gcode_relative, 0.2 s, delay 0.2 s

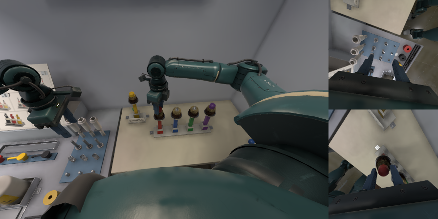R 443 -223 205, 0 0 -100, 57 -82 0, 37. L 486 119 259, 0 0 -100, -94 34 0, 54. Base. Head -31 47. Camera 97 -41 618, 58 -35 -73, -52 -85 0

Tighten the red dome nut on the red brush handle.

T1 G91 G1 X0.0 Y0.0 Z0.0 A0.0 B0.0 C-21.8 S17.9
